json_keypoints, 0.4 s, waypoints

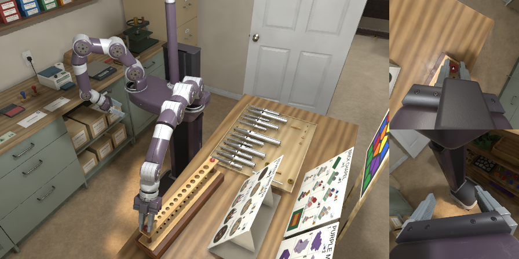R 147 -262 150, -56 48 -68, 65 76 0, 94. L 712 356 173, 44 11 -89, 25 -97 0, 23. Base. Camera 1147 819 1147, -67 -38 -63, -49 87 0
{"right": {"points": [214.2, -319.5, 231.5, 110.0, -305.6, 150.2, 184.0, -218.9, 150.1]}, "left": {"points": [659.6, 342.9, 279.8, 717.5, 335.5, 172.8, 706.7, 377.4, 172.8]}, "base": [0.0, 0.0, 0.000]}

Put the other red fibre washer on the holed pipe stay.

{"right": {"points": [214.8, -318.4, 231.8, 110.7, -304.7, 150.5, 184.7, -217.9, 150.3]}, "left": {"points": [656.6, 343.1, 274.9, 713.2, 339.9, 167.7, 704.4, 374.1, 167.8]}, "base": [-0.1, 0.1, 0.000]}
